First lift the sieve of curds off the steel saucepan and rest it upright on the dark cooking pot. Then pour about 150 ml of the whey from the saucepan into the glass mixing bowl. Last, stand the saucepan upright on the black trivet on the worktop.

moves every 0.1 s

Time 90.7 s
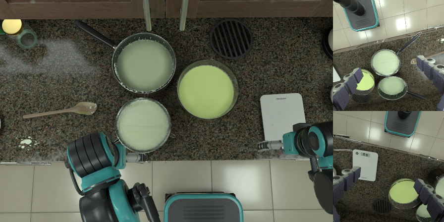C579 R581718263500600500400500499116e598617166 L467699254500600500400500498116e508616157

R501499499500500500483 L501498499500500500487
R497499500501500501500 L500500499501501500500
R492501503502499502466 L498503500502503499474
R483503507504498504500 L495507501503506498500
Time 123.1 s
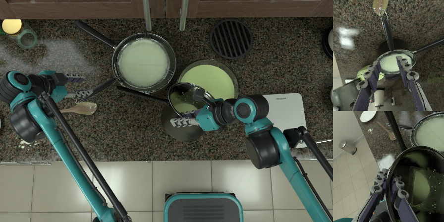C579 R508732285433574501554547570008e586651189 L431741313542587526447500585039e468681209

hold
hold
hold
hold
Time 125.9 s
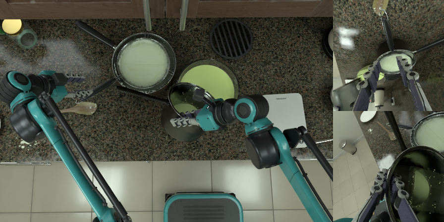C579 R508732285433574501554547570008e586651189 L431741313542587526447500585039e468681209

hold
hold
hold
hold
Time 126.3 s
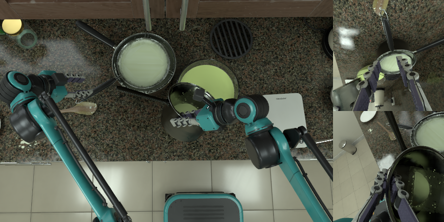C579 R508732285433574501554547570008e586651189 L431741313542587526447500585039e468681209

hold
hold
hold
hold
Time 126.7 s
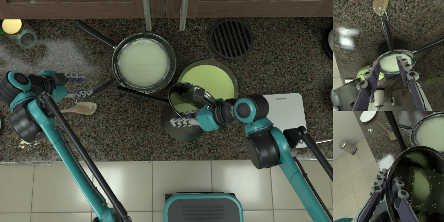C579 R508732285433574501554547570008e586651189 L431741313542587526447500585039e468681209

hold
hold
hold
hold
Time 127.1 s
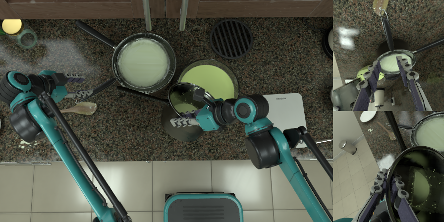C579 R508732285433574501554547570008e586651189 L431741313542587526447500585039e468681209

hold
hold
hold
hold
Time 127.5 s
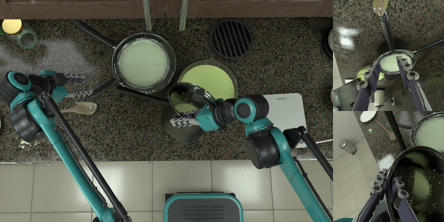C579 R508732285433574501554547570008e586651189 L431741313542587526447500585039e468681209

hold
hold
hold
hold
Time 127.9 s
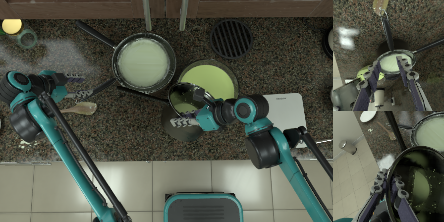C579 R508732285433574501554547570008e586651189 L431741313542587526447500585039e468681209

hold
hold
hold
hold
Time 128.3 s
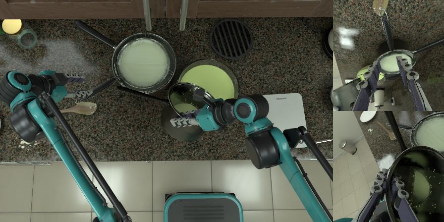C579 R508732285433574501554547570008e586651189 L431741313542587526447500585039e468681209

hold
hold
hold
hold
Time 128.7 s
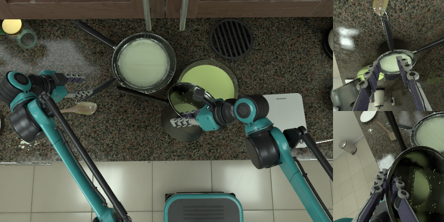C579 R508732285433574501554547570008e586651189 L431741313542587526447500585039e468681209

hold
hold
hold
hold
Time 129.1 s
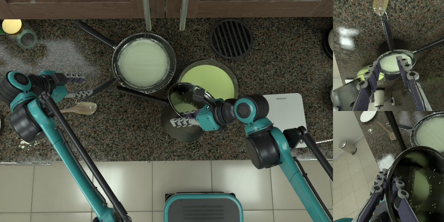C579 R508732285433574501554547570008e586651189 L431741313542587526447500585039e468681209

hold
hold
hold
hold
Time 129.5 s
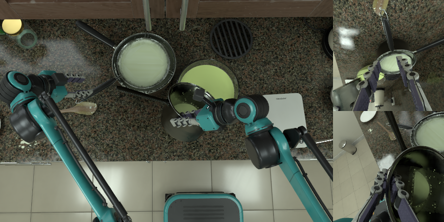C579 R508732285433574501554547570008e586651189 L431741313542587526447500585039e468681209

hold
hold
hold
hold
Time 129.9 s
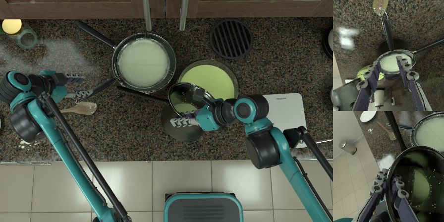C579 R508732285433574501554547570008e586651189 L431741313542587526447500585039e468681209

hold
hold
R503498502502500499500
R506500506504500497500
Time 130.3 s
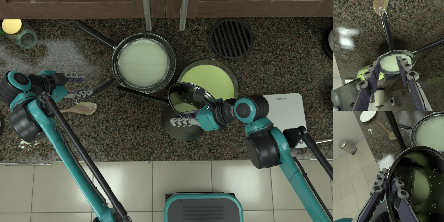C579 R508732285434575501554547570008e586651189 L431741313542587526447500585039e468681209

R509502512506500496500
R512504517508500494500
R515506523510500493500
R518508528513500491500
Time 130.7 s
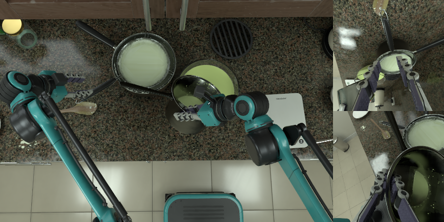C579 R511735291438578507556538574008e586652191 L431741313542587526447500585039e468681209

R521510533515500489500
R523512537517500488500
R525512541517500487500
R526512543518500487500
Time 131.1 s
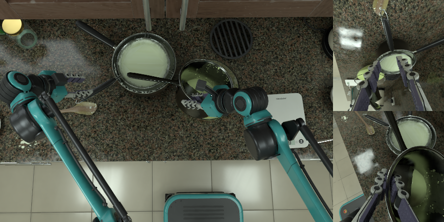C579 R518740303448583520560518578008e585654193 L431741313542587526447500585039e468681209

R528512546517501488500
R529511548515500489500
R531508550512500491500
R531506551510500493500
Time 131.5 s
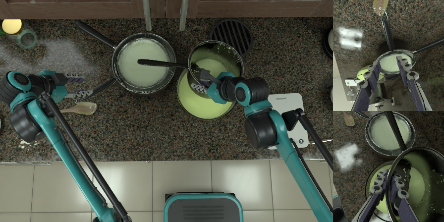C579 R526744318457585532560500580008e585657199 L431741313542587526447500585039e468681209

R532505552508501494500
R532504552508501495500
R532504551508501495500
R532504551508500495500
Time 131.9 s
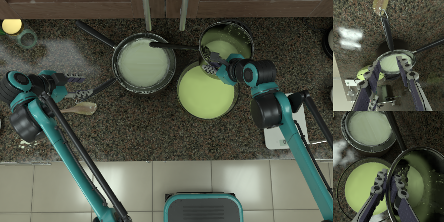C579 R536747335462584538560492579008e585664209 L431741313542587526447500585039e468681209

R531504551507500495500
R531504551507500495500
R530507550507501495500
R530511548507501496500
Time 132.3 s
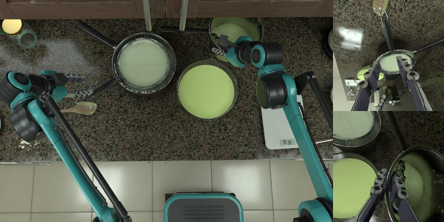C579 R545749351466584543560485579008e587675219 L431741313542587526447500585039e468681209

R526522542506501497500
R522533534
R517543525504500498500
R512547518
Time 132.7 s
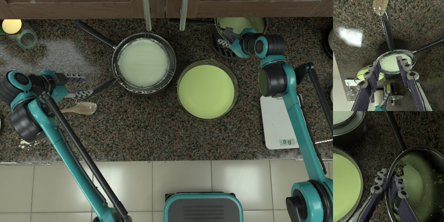C579 R551761363467583545560481578008e588688228 L431741314542587526447500585039e468681209

R510545512
R507540508
R506533505
R504527502
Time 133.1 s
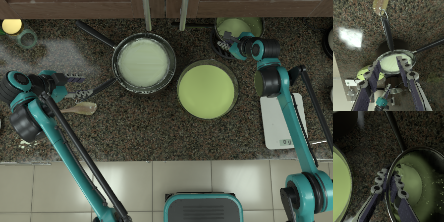C579 R553774366467583546560480578008e589698232 L431741313542587526447500585039e468681209

R503519500
R502513499
R501509499
R501507499
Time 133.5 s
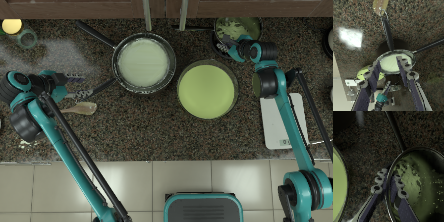C579 R553780366467583546560480578008e589701233 L431741313542587526447500585039e468681209

R501504499
hold
hold
hold
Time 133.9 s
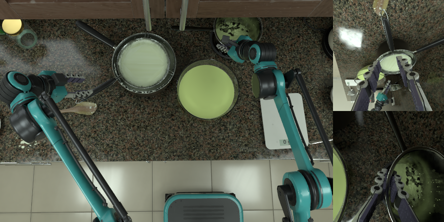C579 R553781366468583546559480578008e589702234 L431741313542587526447500585039e468681209

hold
hold
hold
hold
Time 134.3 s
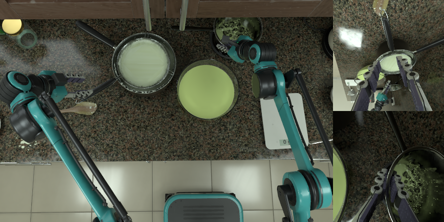C579 R553781366468583546559480578008e589702234 L431741313542587526447500585039e468681209

hold
hold
hold
hold
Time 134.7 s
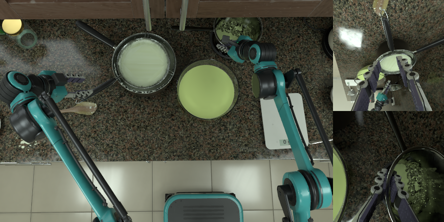C579 R553781366468583546559480578008e589702234 L431741313542587526447500585039e468681209

hold
hold
hold
hold
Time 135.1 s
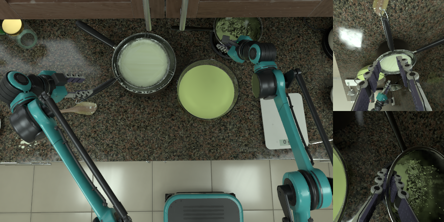C579 R553781366468583546559480578008e589702234 L431741313542587526447500585039e468681209

hold
hold
hold
hold
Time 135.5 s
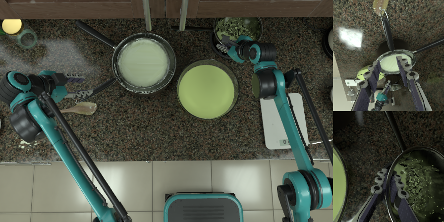C579 R553781366468583546559480578008e589702234 L431741313542587526447500585039e468681209

hold
hold
hold
hold
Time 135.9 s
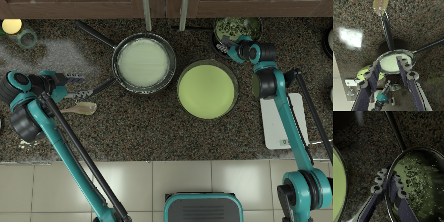C579 R553781366468583546559480578008e589702234 L431741313542587526447500585039e468681209

hold
hold
hold
hold
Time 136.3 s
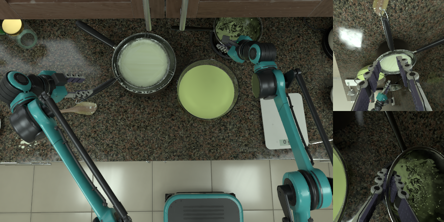C579 R553781366468583546559480578008e589702234 L431741313542587526447500585039e468681209

hold
hold
hold
hold
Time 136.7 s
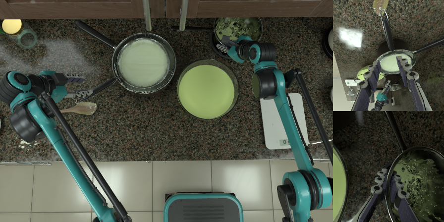C579 R553781366468583546559480578008e589702234 L431741313542587526447500585039e468681209

hold
hold
hold
hold
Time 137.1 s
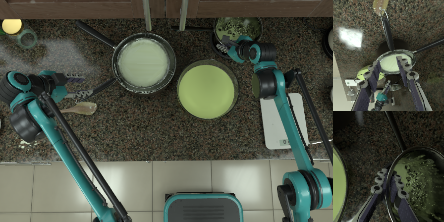C579 R553781366468583546559480578008e589702234 L431741313542587526447500585039e468681209

hold
hold
hold
hold
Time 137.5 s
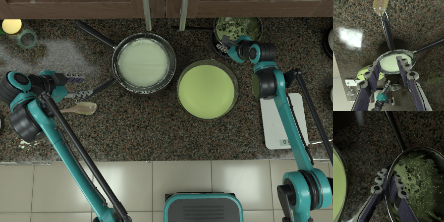C579 R553781366468583546559480578008e589702234 L431741313542587526447500585039e468681209

hold
hold
hold
hold
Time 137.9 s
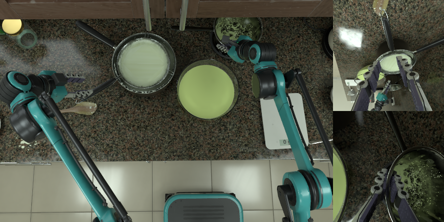C579 R553781366468583546559480578008e589702234 L431741313542587526447500585039e468681209

hold
hold
hold
hold
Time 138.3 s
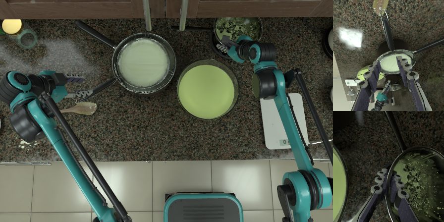C579 R553781366468583546559480578008e589702234 L431741313542587526447500585039e468681209

R501496498
hold
hold
hold
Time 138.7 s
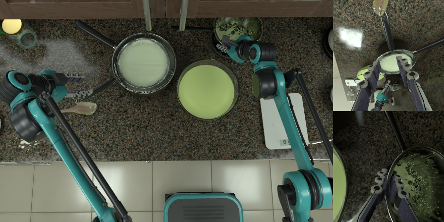C579 R553781366467583546559480578008e589702234 L431741313542587526447500585039e468681209

hold
hold
hold
hold
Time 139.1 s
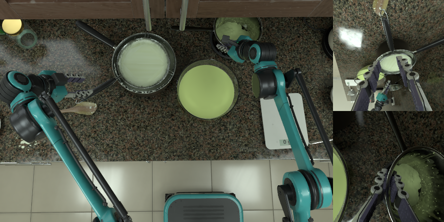C579 R553781366467583546560480578008e589702234 L431741313542587526447500585039e468681209

R501498499501500500532
hold
hold
hold
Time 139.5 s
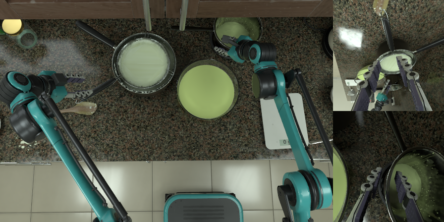C579 R553781366467582546560480578040e589702234 L431741313542587526447500585039e468681209

hold
R501498499500500500500
R501498498
R503495496
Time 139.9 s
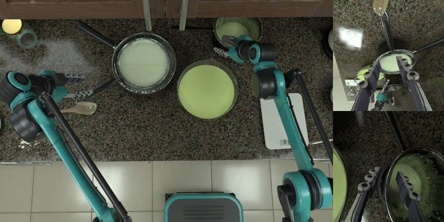C579 R553781366467583546560480578040e589702234 L431741313542587526447500585039e468681209

R505490493
R509482489
R511474485
R514465480
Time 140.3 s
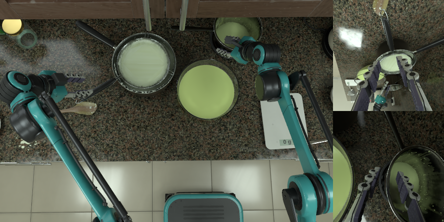C579 R555776363468582546560480578040e590696232 L431741313542587526447500585039e468681209

R517458476
R518456469
R518458462
R515466454
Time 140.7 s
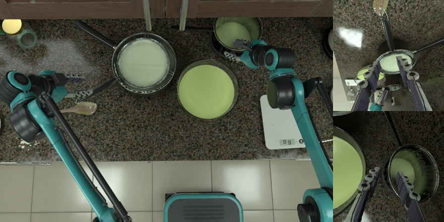C579 R561763354468582546560480578040e592681224 L431741313542587526447500585039e468681209

R512475449
R508484449
R506489452
R505492460
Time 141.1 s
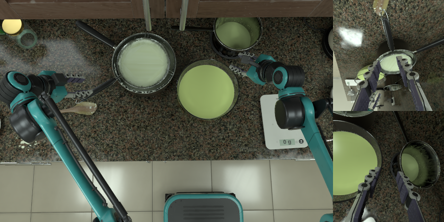C579 R563758339468582547560479578040e594667213 L431741313542587526447500585039e468681209

R504494469
R503495480
R502497489
hold
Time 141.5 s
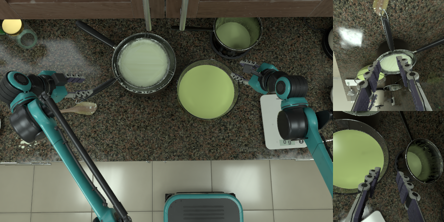C579 R564757333468582546560480578040e595662207 L431741313542587526447500585039e468681209

hold
hold
hold
hold
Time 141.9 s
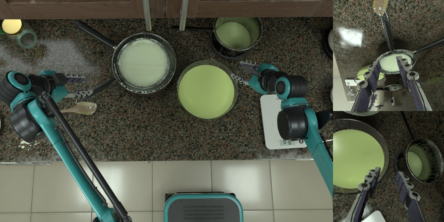C579 R564757332468583546560480578040e595662207 L431741313542587526447500585039e468681209

hold
hold
hold
hold
